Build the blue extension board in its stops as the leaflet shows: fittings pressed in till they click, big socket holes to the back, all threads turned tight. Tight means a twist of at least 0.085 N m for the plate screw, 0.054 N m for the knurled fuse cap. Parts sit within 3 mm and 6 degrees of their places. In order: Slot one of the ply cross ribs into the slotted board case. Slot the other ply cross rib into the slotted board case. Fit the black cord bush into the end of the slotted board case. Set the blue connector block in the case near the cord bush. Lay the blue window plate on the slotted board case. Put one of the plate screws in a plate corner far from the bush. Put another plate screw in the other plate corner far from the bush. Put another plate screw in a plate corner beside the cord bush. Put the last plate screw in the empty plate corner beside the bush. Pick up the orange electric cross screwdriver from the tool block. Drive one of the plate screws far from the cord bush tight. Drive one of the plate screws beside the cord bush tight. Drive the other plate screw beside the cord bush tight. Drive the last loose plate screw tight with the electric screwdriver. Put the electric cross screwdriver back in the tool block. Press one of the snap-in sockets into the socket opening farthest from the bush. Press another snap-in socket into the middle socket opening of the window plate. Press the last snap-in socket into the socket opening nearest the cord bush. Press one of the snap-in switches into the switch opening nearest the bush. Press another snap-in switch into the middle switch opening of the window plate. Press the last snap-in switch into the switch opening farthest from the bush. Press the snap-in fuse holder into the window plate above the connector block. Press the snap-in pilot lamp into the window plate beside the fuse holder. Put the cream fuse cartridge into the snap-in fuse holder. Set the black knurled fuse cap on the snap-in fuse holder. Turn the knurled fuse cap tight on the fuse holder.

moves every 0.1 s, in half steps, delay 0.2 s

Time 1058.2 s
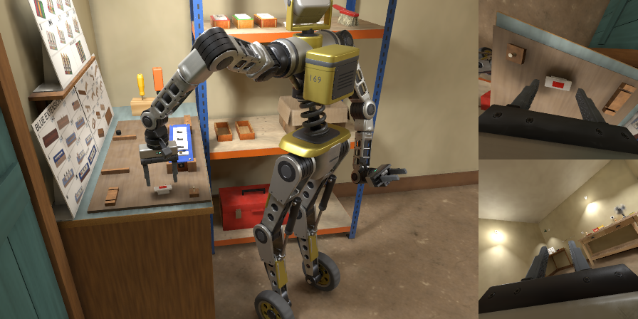C528 R652677556543451424422522441040e627636621 L436652501500600500404500473072e483545483

L500512500
L500506500
hold
hold
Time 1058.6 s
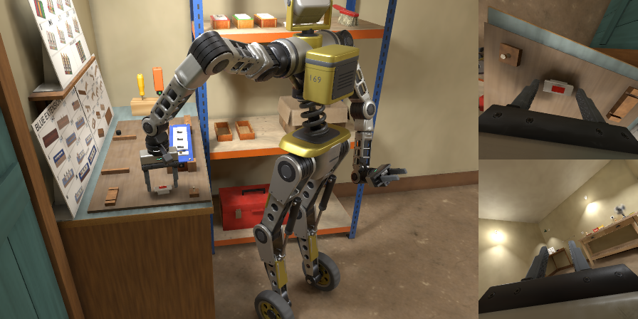C528 R652677556543451424422522441040e627636621 L436656501500600500404500473072e480547483

L500500500500500500460
L500500500500500500460
L500500500500500500460
L500500500500500500490
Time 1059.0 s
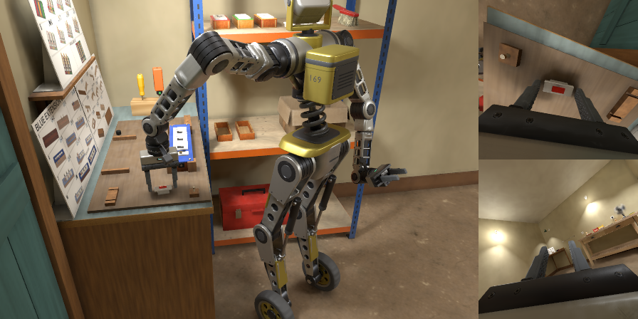C528 R652677556543451424422522441040e627636621 L436656501500600500404500473054e480547483

L500500500500500500490
L500500500500500500490
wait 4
L500498500
L499492502
L502476515
L504458533500502500500
L509452559501504498500
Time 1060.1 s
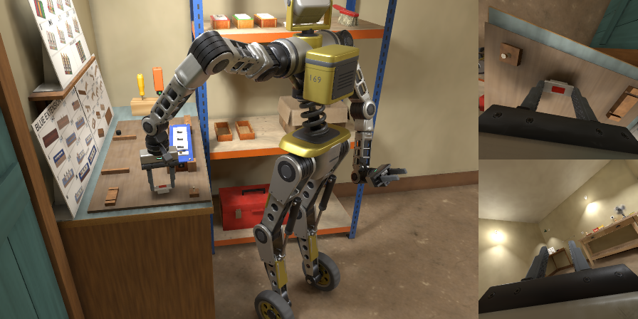C528 R652677556543451424422522441040e627636621 L436655502500600500404500473054e481547483

L511454585501506498500
L512456596500506500500e492500504
L513458598500506500500e487510502
L513468598495506496500
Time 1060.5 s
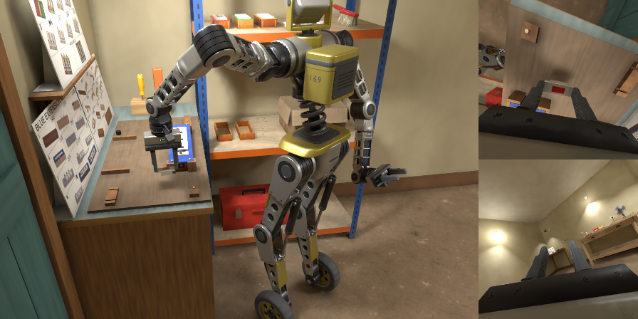C528 R652677556543451424422522441040e627636621 L438645516500600500403500476054e482543484

L515482601490506491500
L514492603485506487500
L515500599483506488500
L514516582485506489500
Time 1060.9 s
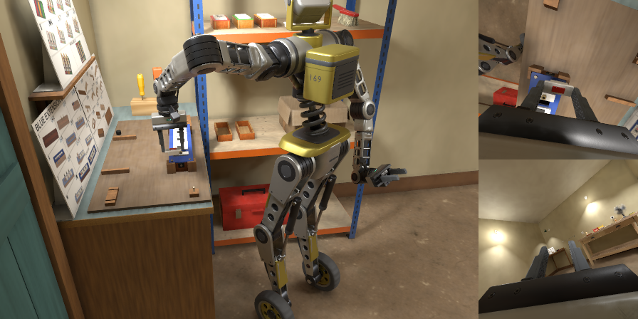C528 R652677556543451424422522441040e627636621 L441639538504600494402503480054e475548486

L512528562488504492500
L506528533493502496500
L503520511
L500510500
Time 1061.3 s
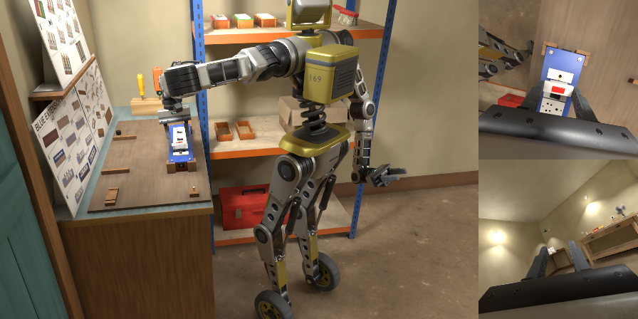C528 R652677556543451424422522441040e627636621 L444643554511598484402509483054e459568496

hold
hold
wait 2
L500504500
L500510500502500501500
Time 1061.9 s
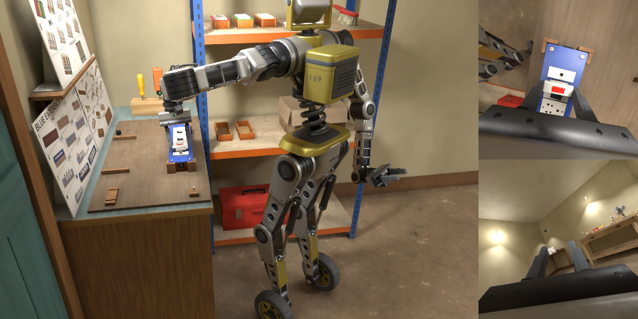C528 R652677556543451424422522441040e627635621 L443645554511598483402508483054e458571497

L500510500
L498506499
L497502501
L495500503
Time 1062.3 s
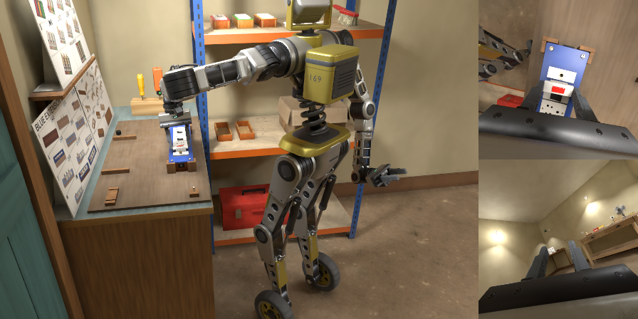C528 R652677556543451424422522441040e627635621 L443646554511598484402508483054e458571497

L495500503504500501500
L497504501512500508500
L498506499519500512500
L499506497519500514500
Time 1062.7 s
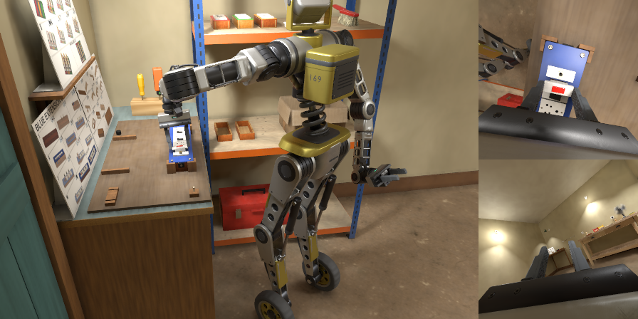C528 R652677556543451424422522441040e627635621 L443647555511598486402508484054e458571497

L501506498515500511500
L501506498512500508500
L501506498507500504500
hold
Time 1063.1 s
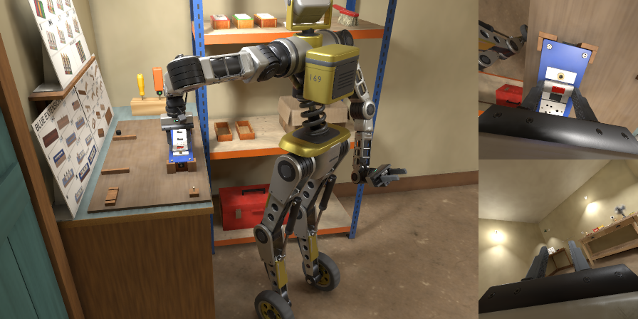C528 R652677556543451424422522441040e627636621 L443648554502600499401502484054e462563493

hold
hold
L500506500
L500514500
L500518500
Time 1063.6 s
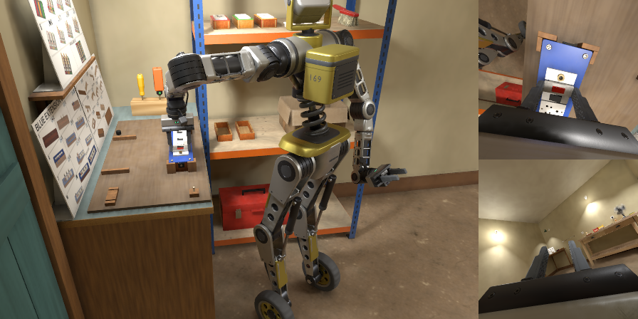C528 R652677556543451424422522441040e627636621 L443648554501600501401501484054e463561492

L500518500499500502500
L501526498
L501530498
L498530499501500498500
